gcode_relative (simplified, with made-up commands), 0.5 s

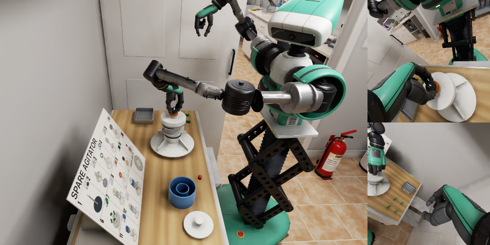R 364 -292 464, 0 0 -100, 100 0 0, 7, tips 15 31 124, 15 62 125, 6 44 75, -10 40 66, -21 39 59. L 509 20 214, 0 1 -100, 76 65 1, 23, tips 14 -26 124, 24 -65 125, 6 -64 125, -10 -41 64, -21 -39 58. Base. Camera 571 922 751, -10 -83 -56, -99 8 6

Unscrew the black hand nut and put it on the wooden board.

T1 G91 G1 X0.0 Y0.0 Z0.0 A0.0 B0.0 C0.0 S7.6
T2 G91 G1 X2.1 Y-0.1 Z0.6 A-0.9 B-0.3 C57.8 S7.7
T2 M100 (thumb) 0.7 -3.2 -1.5
T2 M100 (index) -0.1 2.9 -1.4
T2 M100 (middle) -0.4 2.8 -1.4
T2 M100 (ring) 0.1 -0.3 -4.1
T2 M100 (little) -0.4 -1.1 -2.2
